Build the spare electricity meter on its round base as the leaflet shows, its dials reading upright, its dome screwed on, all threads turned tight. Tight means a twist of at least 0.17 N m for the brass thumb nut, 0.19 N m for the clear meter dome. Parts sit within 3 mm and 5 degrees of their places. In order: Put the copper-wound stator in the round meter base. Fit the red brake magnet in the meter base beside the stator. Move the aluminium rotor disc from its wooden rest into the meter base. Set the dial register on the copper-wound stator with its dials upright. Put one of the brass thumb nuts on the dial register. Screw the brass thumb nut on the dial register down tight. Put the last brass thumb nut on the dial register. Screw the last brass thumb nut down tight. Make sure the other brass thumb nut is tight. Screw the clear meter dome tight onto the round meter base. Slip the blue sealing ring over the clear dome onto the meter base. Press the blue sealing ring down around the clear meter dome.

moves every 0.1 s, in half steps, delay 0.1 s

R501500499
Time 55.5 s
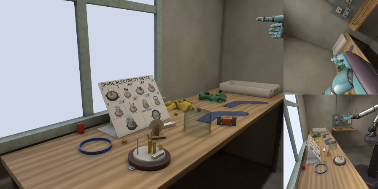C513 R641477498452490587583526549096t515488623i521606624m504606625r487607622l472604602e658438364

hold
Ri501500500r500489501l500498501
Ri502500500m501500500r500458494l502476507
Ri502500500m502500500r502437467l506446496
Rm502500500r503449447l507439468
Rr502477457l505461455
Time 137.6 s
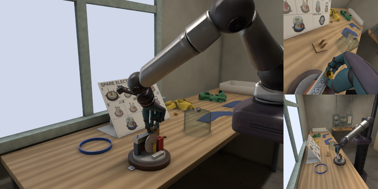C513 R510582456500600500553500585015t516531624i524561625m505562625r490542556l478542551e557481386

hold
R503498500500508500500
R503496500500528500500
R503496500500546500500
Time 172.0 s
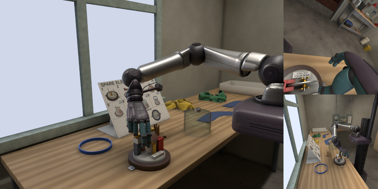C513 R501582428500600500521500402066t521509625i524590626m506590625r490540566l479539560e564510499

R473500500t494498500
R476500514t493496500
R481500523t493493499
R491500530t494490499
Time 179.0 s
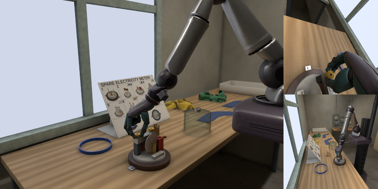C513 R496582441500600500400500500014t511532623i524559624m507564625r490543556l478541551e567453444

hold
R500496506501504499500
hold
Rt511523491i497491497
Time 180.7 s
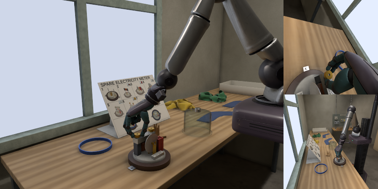C513 R496582442500600500400500503029t513525624i525568625m507571625r490542557l478541551e567453441

Ri499503500r500499506l501499506
Rl501500504
Rr500500504
Rl500500502
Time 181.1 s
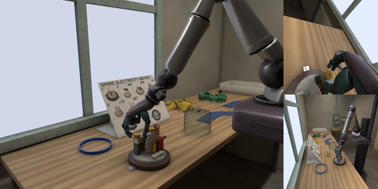C513 R496582442500600500400500503038t515520624i524573625m507573625r490541563l479540557e567453441

Rr500500502
hold
Rr500500501
Rl501499501
hold
R503496500
R506478503500498500500
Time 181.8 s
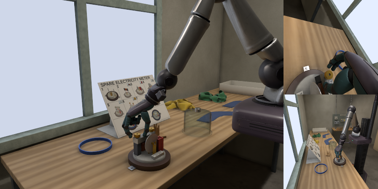C513 R496582442500600500400500503038t515520624i524573625m507573625r490540566l479539560e567453441

R510456507500496500500
R522448518500490500500
R536452531500484500500
R545460542500478500500
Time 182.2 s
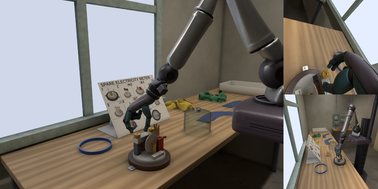C513 R499575444501600500400501498038t515520624i524573625m507573625r490540566l479539560e574449448

R550472549499474501500
R560504559499468501500
R560534562499468501500
R544552547499476501500
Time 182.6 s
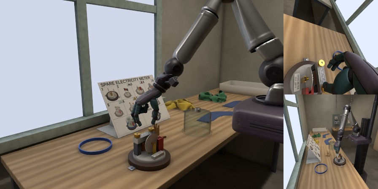C513 R508575453500600500402500482038t515520624i524573625m507573625r490540566l479539560e585452470

R523552525
R510538507
hold
hold
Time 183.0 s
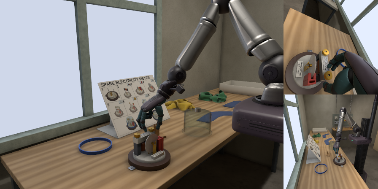C513 R510582456500600500403500476038t515520624i524573625m507573625r490540566l479539560e585457478

R503500500
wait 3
R501498499t500502500i500498500m499498500
Rt500511500i500489500m499489500
Rt500511500i500489500m500489500
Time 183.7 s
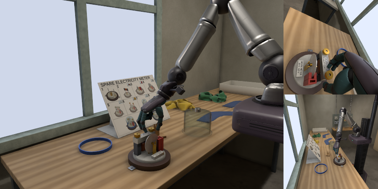C513 R510582456500600500403500477036t515521624i524572625m506572625r490540566l479539560e584457478

Rt500511500i500488500m500488500
Ri500495500m500495500
Rt500501499i499499499m500500499
Rt501511496i498496498m500496497r500500498l500501498
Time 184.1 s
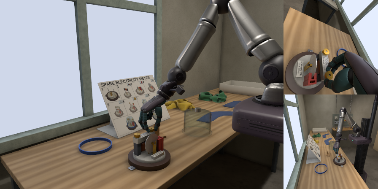C513 R510582456500600500403500477019t515529625i524562626m506563626r490540566l479539560e584457478

Rt502521492i498491496m499491495r500500497l500500497
Rt503524491i498488496m499489495
R503500500500514500500t503523492r500500497l501500497e477480448
R501500499500536500500i498488496m500489496r500500497
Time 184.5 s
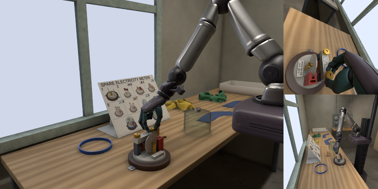C513 R510582456500600500402500478016t514531623i524562625m506562624r490540563l479539556e583456476

R500498500500552500500l501501498
R501498501500560500500r500500497l500500498
R500496503501562501500
R502498504503560500500t508523492r500501497l500500498
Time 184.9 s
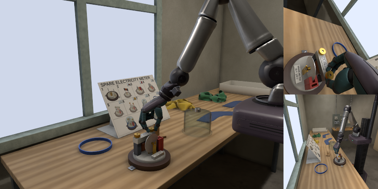C513 R510582455500600499400500507015t510531623i524560625m506562625r490540559l479539554e575450453

R503496503503558500500
R503496503503556500500t511523492m499487495l500501498
R503498503501552501500t512523492m499487494r499501498
R503498503501550501500
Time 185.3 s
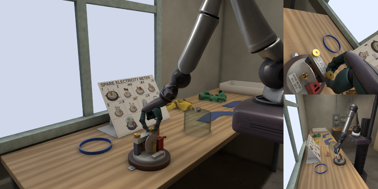C513 R510582455500600500407500538015t514531624i524558624m506563626r490541557l479540552e570450433

R504498504500548500500i498493497m499486493r499501499l500501499
R504498504501546499500
R504498504500534500500
hold
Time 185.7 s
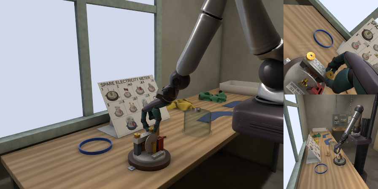C513 R510582455500600500419500559015t513532623i524559624m505563625r490542556l478541551e568453416

R504498504501510501500
hold
hold
Ri498490497m501487495r500501499
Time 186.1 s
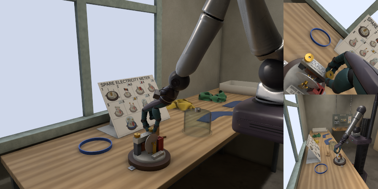C513 R510582455499600500422500562015t513531623i524560624m505563625r490542556l478541551e568454413

hold
hold
R503498503
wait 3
Rt506516495i498493498m499490496
Rt502505499i499498499m500497499
Rt500499500i500501500m500501500
Rt500497500i500504500m500504500
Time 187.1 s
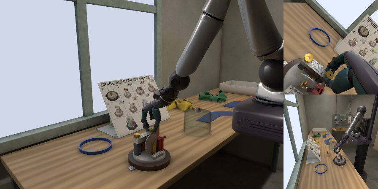C513 R510582455499600500422499562016t513530624i525560625m506563625r490543556l478541551e568454412

Rt501495500i500507500m500505500r500500501
Rt501490500i500513500m500510500r500499502l501498503
Rt501492500i499511500m500507500r500498506l500498505
Rt501496500i499506500r500499504l500499504
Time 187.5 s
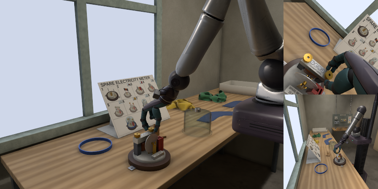C513 R510582456500600500422499563033t514522624i525570625m506571625r490542557l479540552e568454412

Rr500499506l500500502
Rl500501503
Rr500499504
Rr500500502
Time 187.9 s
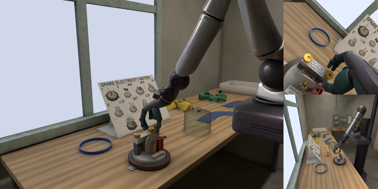C513 R510582456500600500422500562038t515520624i524574625m506573625r490540564l478540557e568454412

Rr500500502l501500501
hold
Rl501500501
Rl500499501
hold
R509488505500498500500
R519470515l501500501
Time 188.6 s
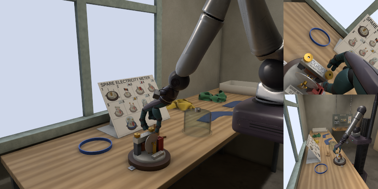C513 R510582456500600500422500562038t515520624i524574625m506573625r490540566l478539559e568454412

R541460538500494500500
R570462566500488500500
R595470589500484500500t500496500i500504500m500504500e567448631
R607474600500482500500e574454632
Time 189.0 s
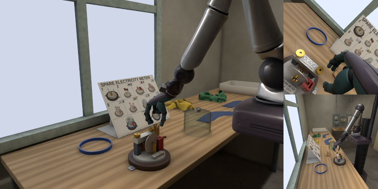C513 R519576464500600500419500558039t515520624i524574625m506574625r490540566l479539560e576446426

R610478600500482500500e578466616
R609482597500482500500e575474598
R608484595500482500500e574482582
R608484595499480499500e570488571
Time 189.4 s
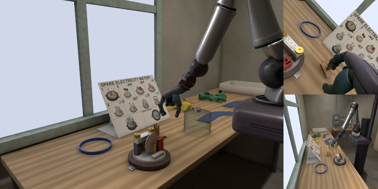C513 R536573481500600501413499550046t514517624i524578625m506577625r490540566l479539560e589442443

R608484595499480499500e567490563
R612484599499480499500
R617484604500480500500
R621486605501480499500
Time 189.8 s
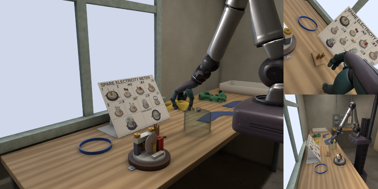C513 R553570497499600500408499540046t514517624i524578625m506577625r490540566l479539560e599441453

R619488601500482497500
R600498583500484497500
R576510560499488499500
R545514534
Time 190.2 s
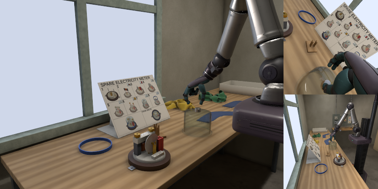C513 R570569511500600500405500532046t514517624i524578625m506577625r490540566l479539560e601442461

hold
hold
hold
R501500499
hold
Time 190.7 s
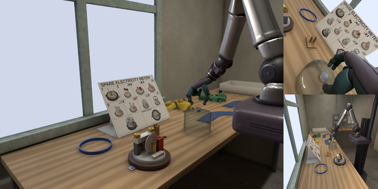C513 R573571514500600500405500530046t514517624i524578625m506577625r490540566l479539560e601444463

hold
hold
R500500497
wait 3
R501516499
R501534499t501506500i500494500m500494500
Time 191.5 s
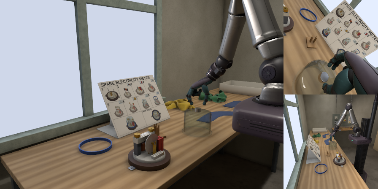C513 R572571513500600500405500530046t514517624i524578625m506577625r490540566l479539560e600444464

R501546499t501512500i500488500m500488500
R501546499t500512500i500488500m500488500
R501532499t500510500i499488500m500487499
Rt500497500i499495500m500497500
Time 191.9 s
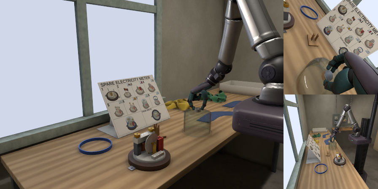C513 R572578513500600500405500530026t515525625i524566626m506566626r490540566l479539560e598447470

Rt500505498i499499499m500497498r500500499
Rt502518495i499496498m500494497r500500497l500500498
R504502498t503529491i499491497m500490496
Rt503529490i498489496m499488495r500500497l501500497
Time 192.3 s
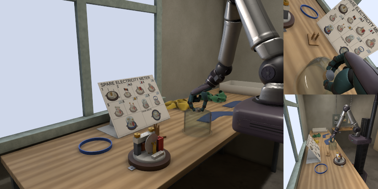C513 R572579513500600500405500530024t515526624i524565625m506565625r490540564l479539558e598448471

Ri498487496m499487495r500500497
Rt502527491m499486495r500500497l501500498
Rr500500497l500500498
Rr500500497l500500498
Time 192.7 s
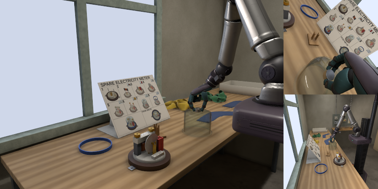C513 R572579513500600500405500530023t515527624i524565625m505565625r490540561l479540555e598448471

hold
Rr500501497l500501498
R498488496500498500500
R494466492500494500500
R482434478500486500500r500501499l500501498
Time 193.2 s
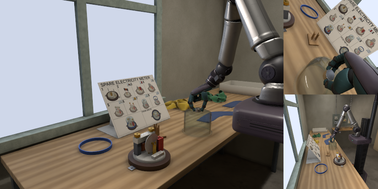C513 R572578513500600500405500530023t515527624i524565625m505565625r490541558l479541553e598447470

R466404460500474500500
R450386442500464500500
R437380430500456500500m500486494r499501499
R428388422500450500500
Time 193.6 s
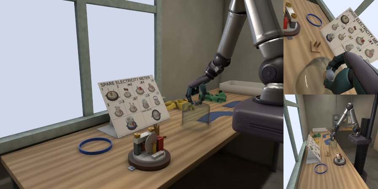C513 R566564507500600500401500516023t515527624i524565625m505565626r490541557l478541551e603440453

R421400412500442500500
R412420401500436500500
R406440396500432500500
R400462390500430500500
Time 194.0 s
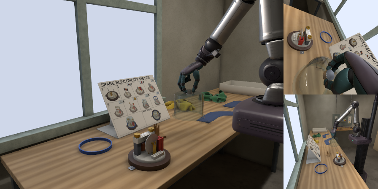C513 R553548492500600501401500483023t515527624i524565625m506565625r490542556l478541551e608437442

R399478389500428500500
R397488387499428501500
R397496387497426500500
R397498387497426500500
